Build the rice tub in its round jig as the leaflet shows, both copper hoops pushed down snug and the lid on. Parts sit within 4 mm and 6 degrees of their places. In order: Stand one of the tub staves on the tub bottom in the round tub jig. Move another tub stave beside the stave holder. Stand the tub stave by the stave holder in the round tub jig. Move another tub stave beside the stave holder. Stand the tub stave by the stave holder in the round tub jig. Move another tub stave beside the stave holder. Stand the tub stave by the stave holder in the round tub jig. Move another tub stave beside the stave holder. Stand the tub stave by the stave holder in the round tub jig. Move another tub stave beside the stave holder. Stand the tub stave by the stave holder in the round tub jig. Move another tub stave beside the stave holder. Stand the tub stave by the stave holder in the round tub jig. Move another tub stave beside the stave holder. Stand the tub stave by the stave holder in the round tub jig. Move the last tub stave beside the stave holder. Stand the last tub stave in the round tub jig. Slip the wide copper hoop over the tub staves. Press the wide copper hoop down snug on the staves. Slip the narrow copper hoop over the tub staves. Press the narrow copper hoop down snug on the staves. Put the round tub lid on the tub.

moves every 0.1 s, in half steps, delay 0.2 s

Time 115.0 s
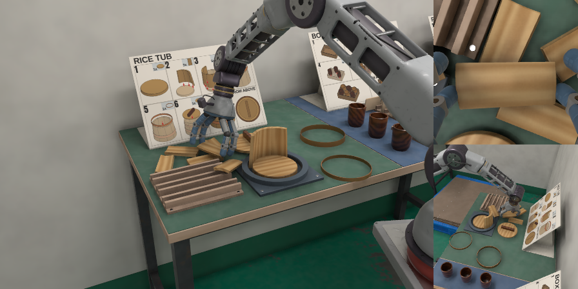C526 R491629513474593473428500569105t518440647i518561647m482556647r482444647e551525460

R500490500
hold
hold
hold
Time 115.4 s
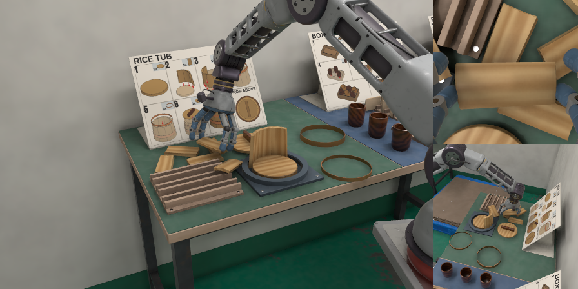C526 R491625513474593473428500569105t518440647i518561647m482556647r482444647e551523459

R501486481500490500500
R503470460500476500500
R505456434500454500500
R508456414498436501500
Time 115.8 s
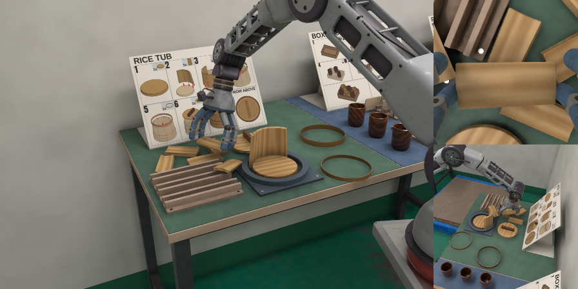C526 R491623510476593472424500565105t518440647i518561647m482556647r482444647e551522459

R508460400497424499500
R509472395497418499500
R508484389497416499500
R509494386497414499500
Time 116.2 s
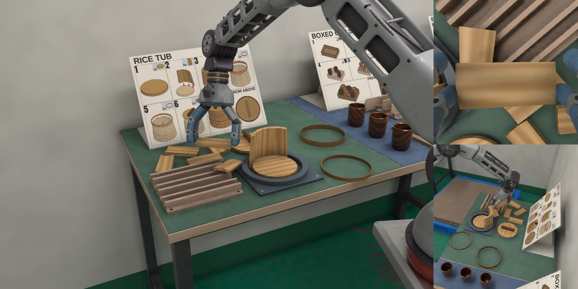C526 R493615491492593463403500522105t518440647i518561647m482556647r482444647e550513450

R509508386496414497500
R510520388496416497500
R509532391497416499500
R510542397497418499500
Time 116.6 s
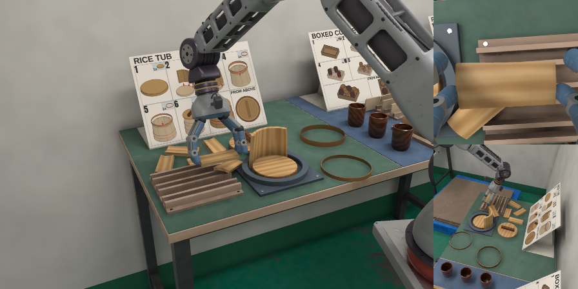C526 R496615466516592464408501460105t518440647i518561647m482556647r482444647e544506437

R507554408499424498500
R507560421499434498500
R505556443498456501500
R503546467498476501500
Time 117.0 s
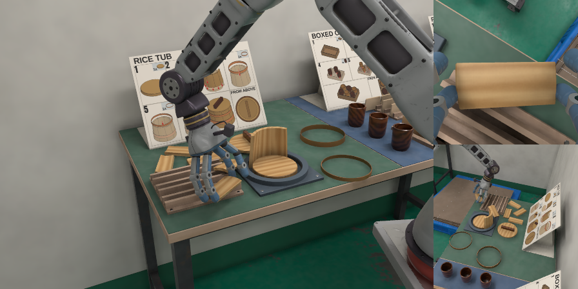C526 R498625446534591479447501415105t518440647i518561647m482556647r482444647e537504424

R501530486500490500500
R500518496
hold
R500502500
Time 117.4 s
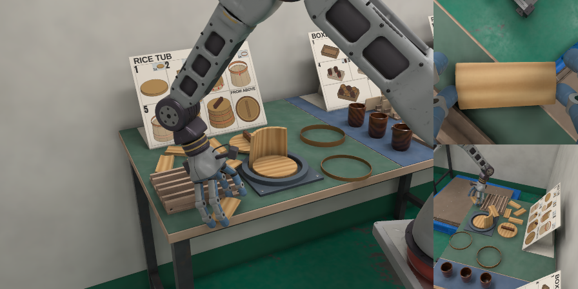C526 R499634439538591485462500407105t518440647i518561647m482556647r482444647e532507419

hold
hold
Rt500498500i500502500m500506500r500494500
Rm500508500r500492500
Rm500509500r500491500
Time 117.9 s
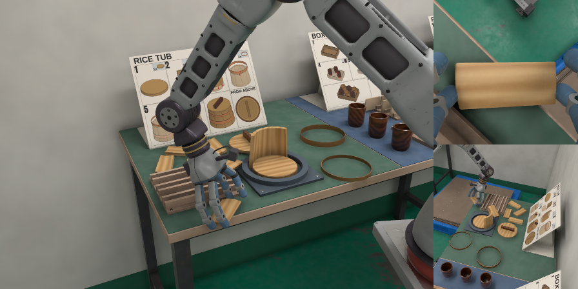C526 R499634439538591485462500408105t518440647i518561647m482556647r482444647e531507420

Rm500505500
Rm500501500r500499500
Rm500498500r500502500
Rr500504499
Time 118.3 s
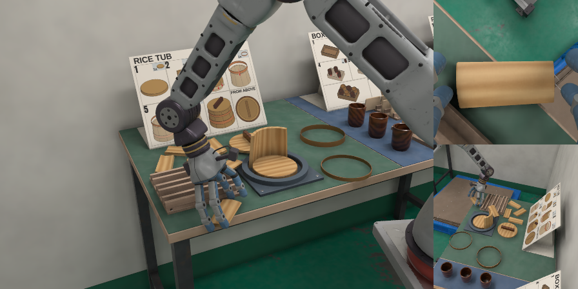C526 R499634439537591484462500408109t518437647i518563647m482565647r482436647e531507420

Rm500498500r500502499
hold
Rr500498500
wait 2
R500490500
R499478498
R498468488509498500500
R496468475521496498500
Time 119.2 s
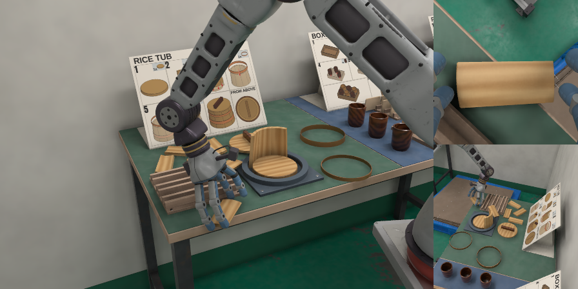C526 R499633439538591484462500408109t518438647i518563647m482562647r482437646e532507419

R494474464540494494500
R495486457558490489500
R494498455571488489500
R494508460577486488500
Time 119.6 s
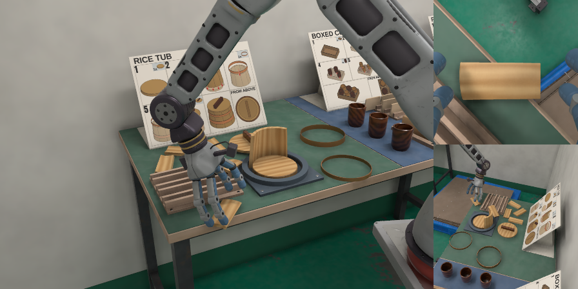C526 R498627435539592500464516408109t518438647i518563647m482562647r482437646e534501410

R493516463580486489500
R494522464580486489500
R496526468580486489500
R496530472580486489500
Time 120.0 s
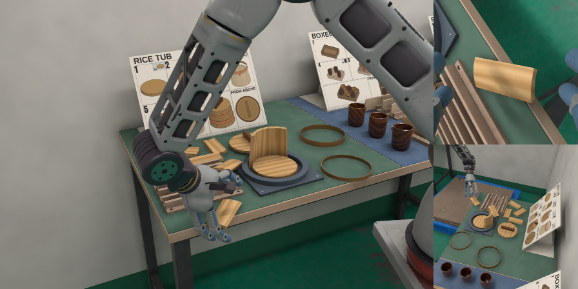C526 R497628428544573552476565428109t518438647i518563647m482562647r482437647e524506390

R498536476578486489500
R498538480570488492500
R500536484554492494500
R501530488536494494500
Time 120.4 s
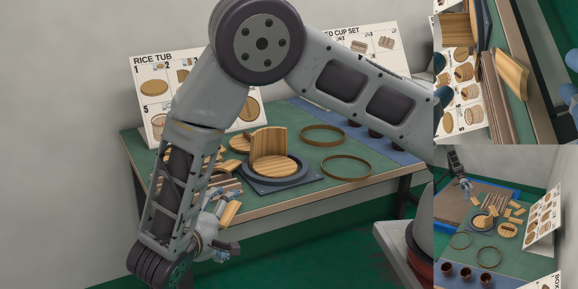C526 R496633422541528587488596475109t518438647i518563647m482562647r482437647e507529372

R502516495519498497500
R500506500
R501500502500500500500
hold
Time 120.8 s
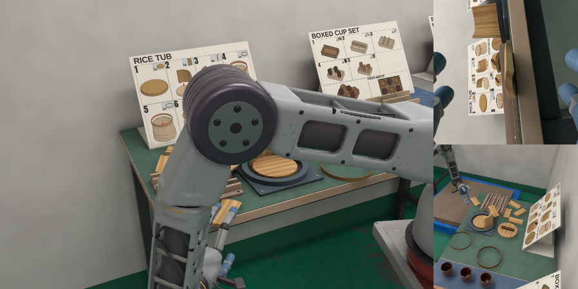C526 R496638420538500593492600504109t518438647i518563647m482562647r482437647e500548366

Rt500502500i500499500m500499500r500502500
R503502505t500505500i500495500m500495500r500506500
R506502511t500508500i500492500m500492500r500509500
R509502518t500510500i500489500m500489500r500511500
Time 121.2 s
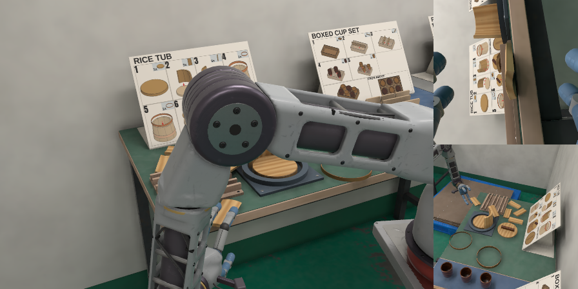C526 R496638420537500593492600504109t518438647i518563647m482562647r482438647e500548366

R511502521t500508500i500489500m500489500r500511500
R511502521t500506500i500488500m500488500r500511500
R509502520498500501500t500505500i500488500m500488500r500512500
R507500517t500505500i500489500m500490500r500505500
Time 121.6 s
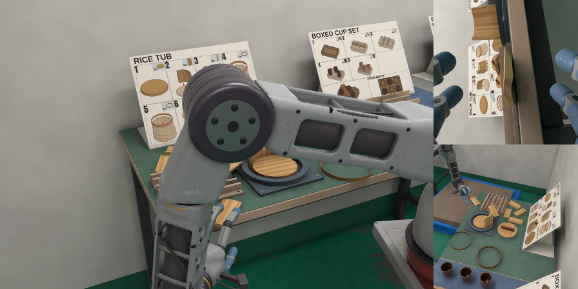C526 R498638423538500593492600504088t518448647i518552647m482552647r482449646e499548369

R504500512t500507500i500495500m500495500r500505500
R503500505t500508500i500496500m500497500r500504500
R501500502t500497500m500498500r500502500
Rt500507499i500484498m500483498r500517498
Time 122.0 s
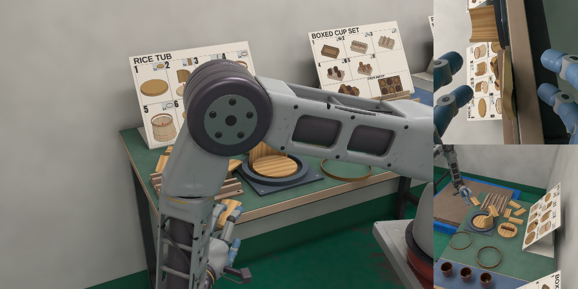C526 R499639427538500593491600503069t518455647i518540647m482540647r482458646e499547372

Rt500502500i500499500m500499500r500501500
Rt500505500
Ri500508501m500489501r500511501
Ri500505500m500487500r500513500
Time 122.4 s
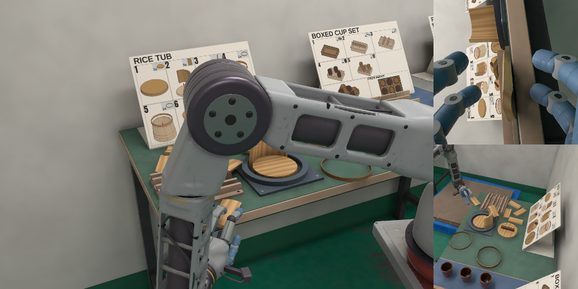C526 R499639427538500593491600503054t518460646i518531646m482531646r482468646e499547372

Rm500486500r500513500
Rm500486498r500514499
Rm500486498r500513498
Rm500486497r500514498
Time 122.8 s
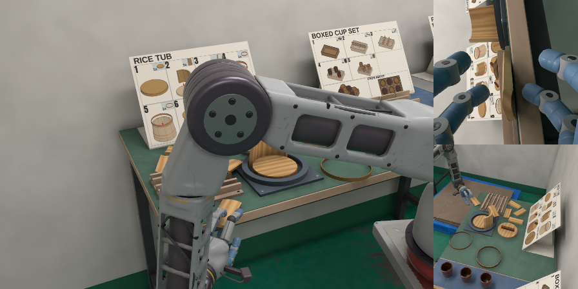C526 R499639427538500593491600503061t518461647i518539647m482523647r482476647e499547372

Rm500487497r500514497
Rr500511498
Rm500486496r500514495
Rm500485494
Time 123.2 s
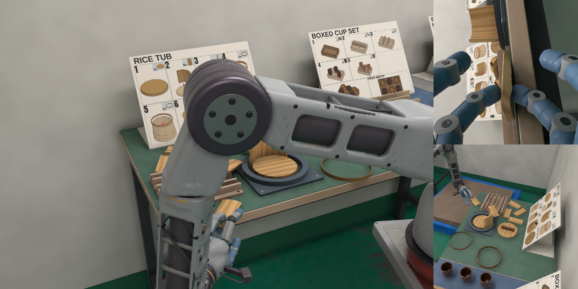C526 R499639427538500593491600503062t518461647i518539646m482510645r482489646e499547372

Rm500484493r500513495
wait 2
R502488499r500514494
R503474501
R512454509495504507500
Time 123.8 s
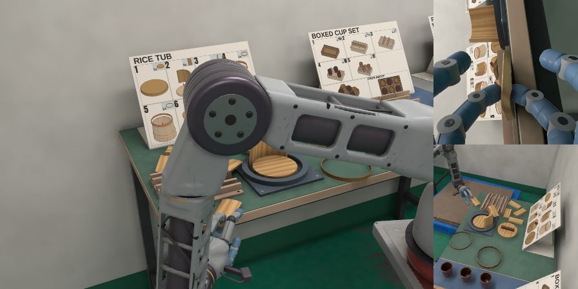C526 R499639427538500593491600503062t518461647i518539646m482509646r482489647e499547372

R525438521488510516500
R542422541477520528500
R557420560465528541500
R569424574459534550500
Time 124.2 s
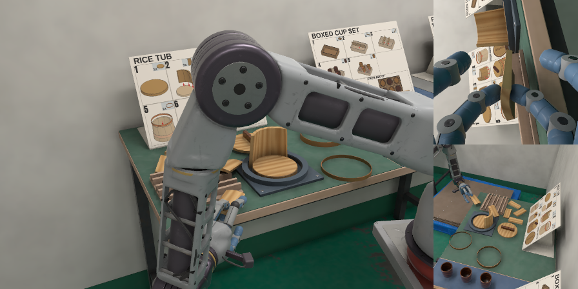C526 R502629429540507591486599499062t518461647i518539646m482509646r482489647e504535374

R573434581455536552500
R579444587453538552500
R582452590453538555500
R578464590456536553500
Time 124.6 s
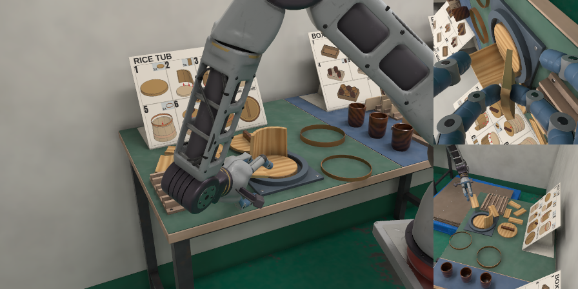C526 R517615444550547572451584479062t518461647i518539646m482509646r482489647e528502393

R574472587460534549500
R571480585461532546500
R569484586461530546500
R565488587464526542500
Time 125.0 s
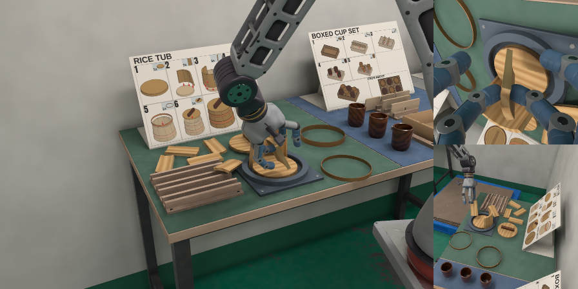C526 R534608462539584537417550474062t518461647i518539646m482509646r482489647e561484407

R555496586471512534500
R541504576478496526500
R520510550487484514500
R507510526496480505500
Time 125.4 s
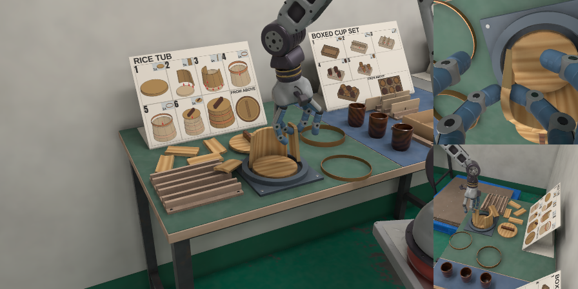C526 R547606480514599508403516481062t518461647i518539646m482509646r482489647e577482417

R501508511500486500500
hold
hold
hold
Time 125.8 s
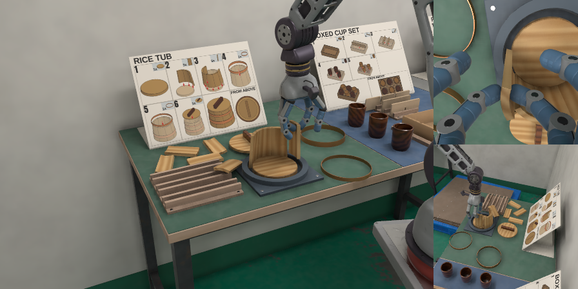C526 R549608487508600503405508470062t518461647i518539646m482509646r482489647e578484423

R496502502501496497500
R496506505503490496500
R497512506503488496500
R499512507503488496500
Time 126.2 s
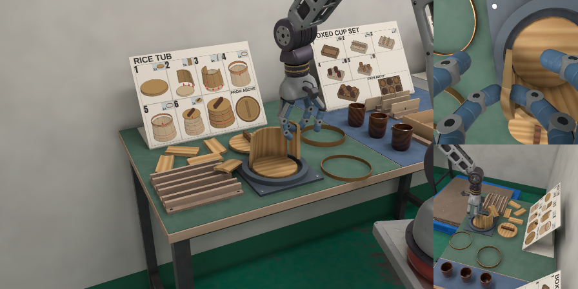C526 R549608488509600503406510468062t518461647i518539646m482509646r482489647e578484423

R497512506501488497500
R498512505501490497500
R500512504500492500500
R501512502500494500500
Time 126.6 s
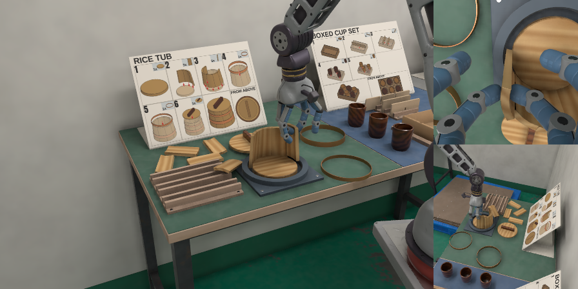C526 R548611489511599505409512459062t518461647i518539646m482509646r482489647e576485425

R501512502
R498514501500498500500
R500512500
R500508500
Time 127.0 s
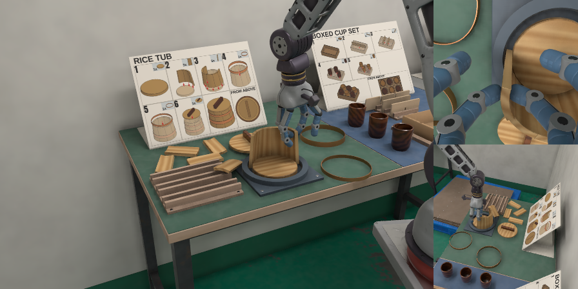C526 R549613490511599506411512456062t518461647i518539646m482509646r482489647e575486427

R500504500
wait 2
Rm500506500r500494500
Rm500509500r500491500
Rm500510499r500490500
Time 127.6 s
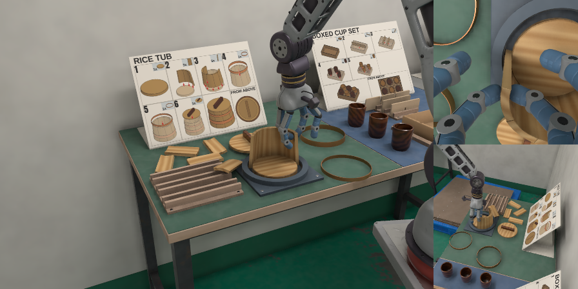C526 R549614490511599506411512456062t518461647i518539646m482509646r482489646e575486427

Rm500506500r500494500
Rm500499501r500501500
R500500500m500496501r500504500
Rm500495501r500505500
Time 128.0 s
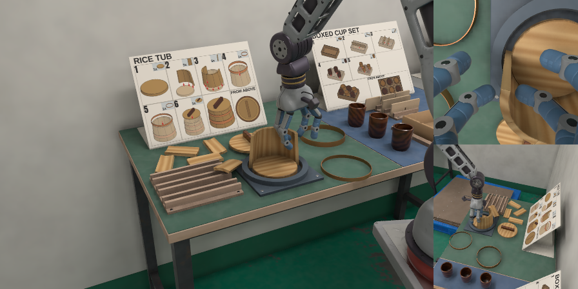C526 R549615490511599506411512456062t518461647i518539646m482518645r482480646e575487428

hold
hold
hold
R500490500t500506500i500493500m500517500r500483500
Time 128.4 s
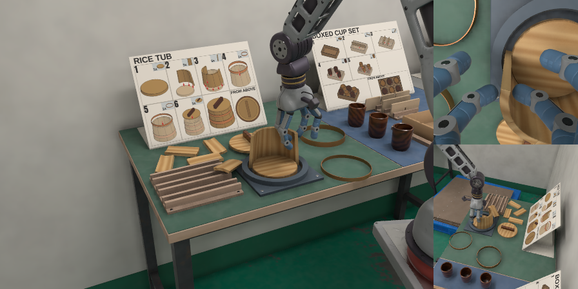C526 R549615490511599506411512456062t518461647i518539646m482513646r482485646e575487428

R496478502500502500500t500503500i500497500m500523500r500479500
R485462510498508501500t500498500i500501500m500525500r500477500
R473452521493518504500t500492500i500507500m500519500r500483500
R454448536489534508500t500490500i500511500m500515500r500486500
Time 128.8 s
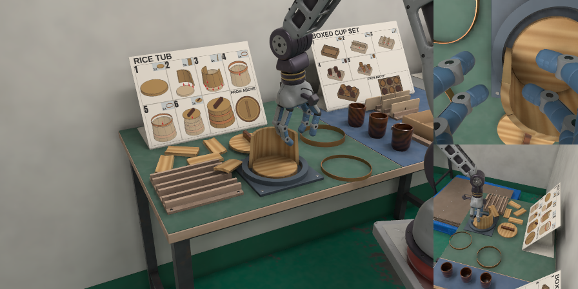C526 R548612490511599506411512457055t518465647i518536647m482528647r482470647e575486427

R435452549485550510500t500489500i500512500m500513500r500487500
R420462559480560513500t500489500i500512500m500512500r500488500
R415476566478568514500t500489500i500512500m500512500r500488500
R414494567477570517500t500489500i500512500m500512500r500488500
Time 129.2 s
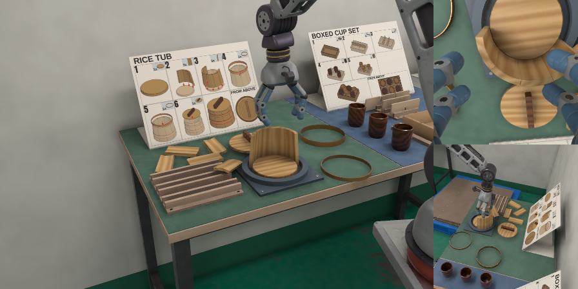C526 R536601498504600494401504484078t518453647i518547647m482547647r482453647e573488430

R413508565477570517500t500489500i500512500m500512500r500488500
R414526564477572517500t500491500i500509500m500509500r500491500
R418540563477572517500
R425554559479572516500
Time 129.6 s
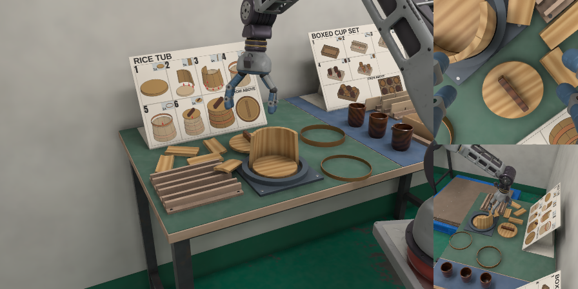C526 R517600512486597480407494536106t518439647i518561647m482561647r482439647e567501446

R429568554479570516500
R438578545482568517500
R449580536483562516500
R464568526488546511500
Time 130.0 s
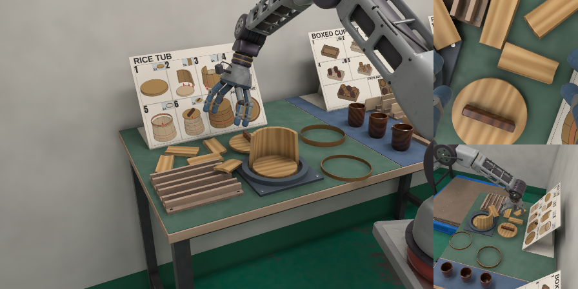C526 R500612524464590477439496579114t518435647i518565647m482565647r482435647e562516460

R476554520490530507500
R490530510496516505500
hold
R500500500
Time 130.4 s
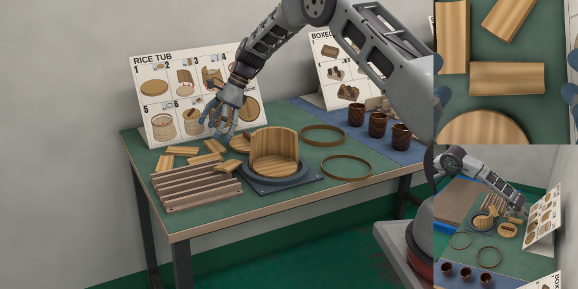C526 R492625530451585481465500594114t518435647i518565647m482565647r482435647e559526466

hold
R500502500
R500510500
R502520499
R502530499
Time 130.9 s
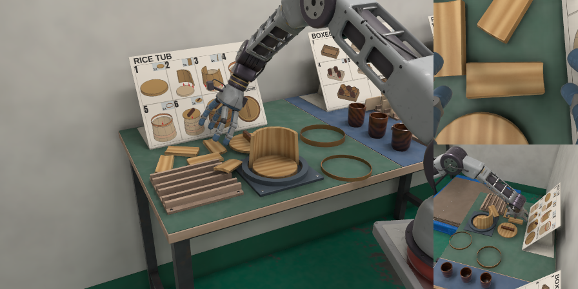C526 R492625530451585482466500594114t518435647i518565647m482565647r482435647e559527466

R502534499
R501532497
R501522497502500499500
hold
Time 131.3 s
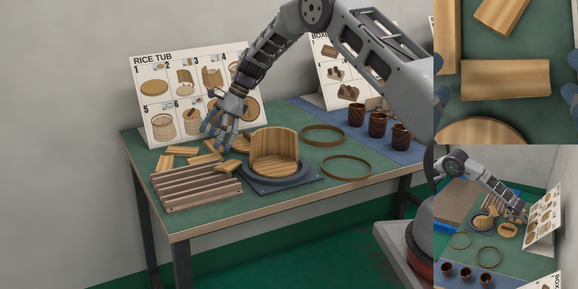C526 R493632530451585482466500594114t518435647i518565647m482565647r482435647e559530468

R500502500
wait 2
Rt500504500i500496500m500494500r500507500
Rm500489501r500510501
Rm500488501r500512501
R500502500m500485501r500515501
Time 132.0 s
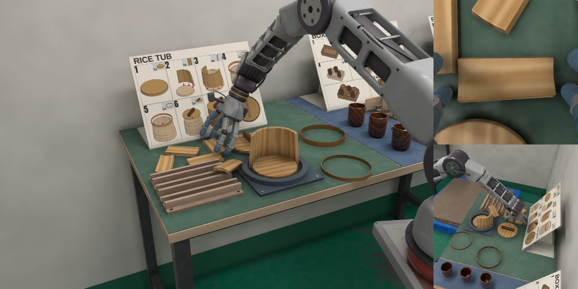C526 R493634529451586483466499594112t518436647i518564647m482564647r482436647e558530468

Rm500484501r500516501
Rm500482501r500517501
Rm500480501r500519501
hold
Rr500520501
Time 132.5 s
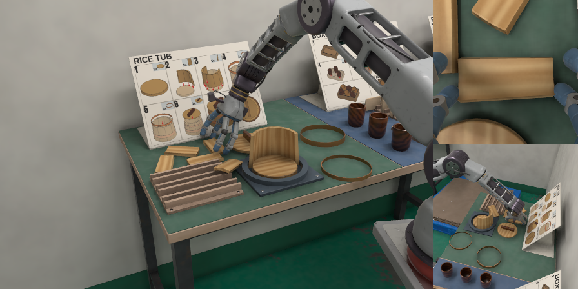C526 R493633529451586483466499594106t518439647i518561647m482556647r482444647e558530468

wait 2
R500496500
R500488500
R500480500
R500476500
R500476500
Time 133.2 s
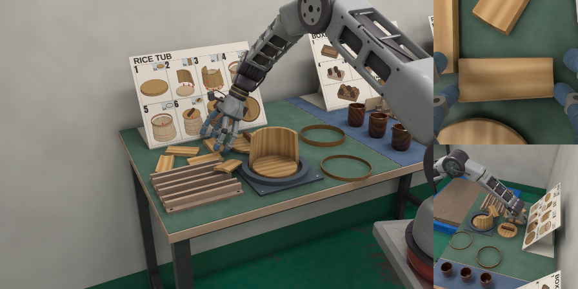C526 R493632529451586483466499594106t518439647i518561647m482556647r482444648e558530468

R500480500
hold
hold
R498500501
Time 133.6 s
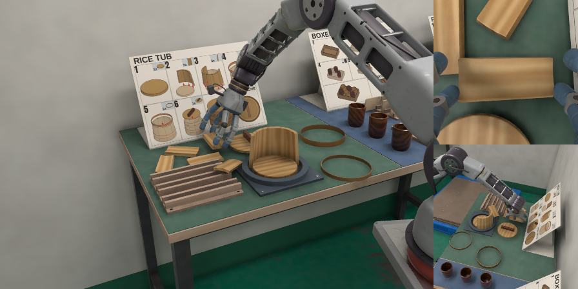C526 R493628529451586483466499594106t518439647i518561647m482556647r482444648e559527467

hold
R501496497500498500500
R502480487500490500500
R505460475498478501500
R508440457498460501500
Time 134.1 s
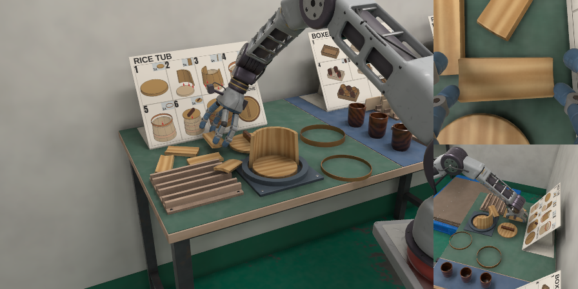C526 R493627529451586482465499594106t518439647i518561647m482556647r482444648e559527467

R513428441498442501500
R514426424496428500500
R514434413495422498500
R517448405496420500500
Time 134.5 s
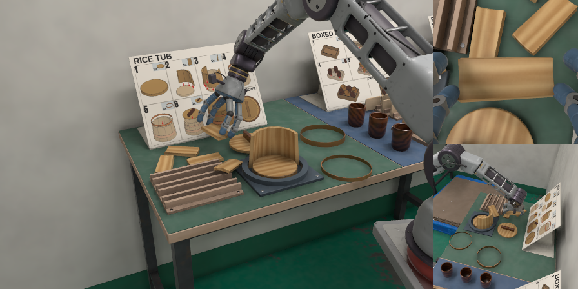C526 R495615520458585469441500580106t518439647i518561647m482556647r482444648e560522463

R518460399496418500500
R519476392495418498500
R519490388495418498500
R519506388496418500500
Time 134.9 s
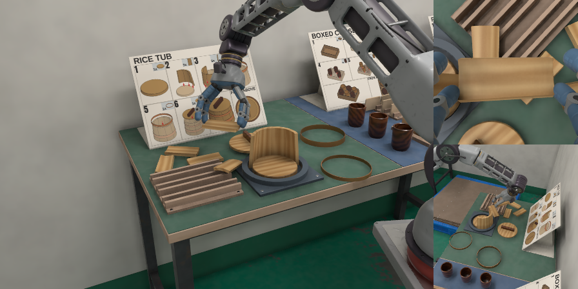C526 R499604499483584449406501534106t518439647i518561647m482556647r482444648e555516456

R518520390496418500500
R517534393495420498500
R517548397496420497500
R517562405497420499500
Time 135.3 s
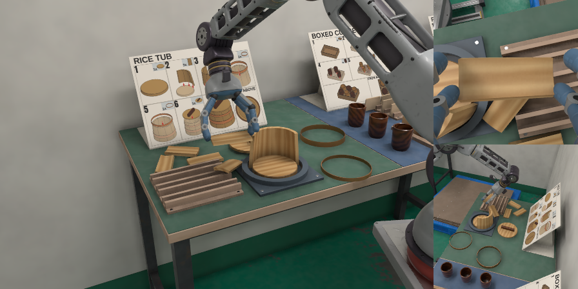C526 R504604476515583446403501474106t518439647i518561647m482556647r482444648e548510445

R514572413496420500500
R512578425496430500500
R511578440497442499500
R508564459500460500500
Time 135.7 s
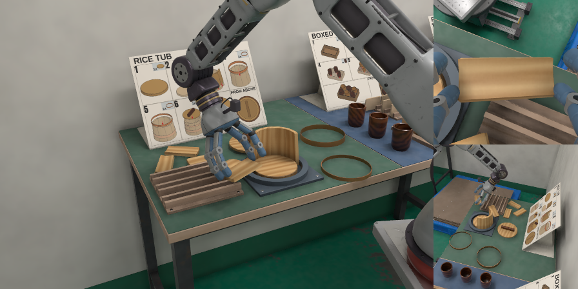C526 R509617455544582462435500424106t518439647i518561647m482556647r482444648e539508433

R504548478500478500500
R501530490
R501518497
R500506500
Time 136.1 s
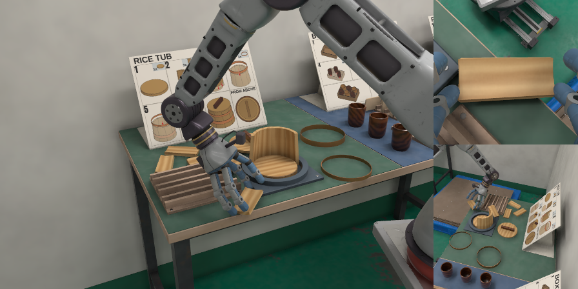C526 R510631446554581477462499407106t518439647i518561647m482556647r482444648e531511427

R500502500
hold
hold
Rt500499500i500502500m500509500r500491500
Rm500510499r500490499
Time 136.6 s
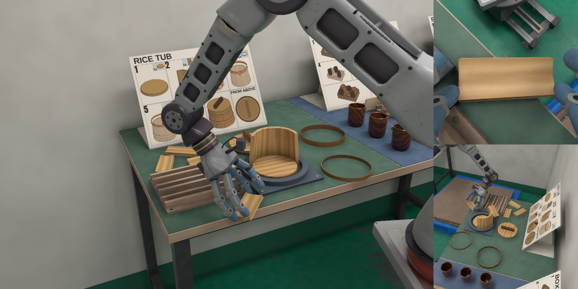C526 R511633446554581478462500407106t518439647i518561647m482555647r482444648e530513427

Rm500511499r500488499
Rr500487497
Rm500500501r500498500
Rm500497501r500504501
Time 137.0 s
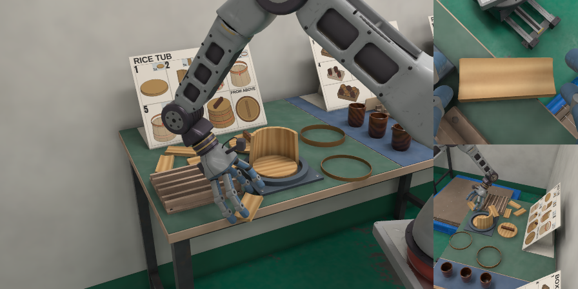C526 R511634446554581478462499407108t518438647i518563647m482565647r482435647e530513427

Rm500496500r500507501
hold
hold
R500490500t500502501i500495501m500498501r500503501
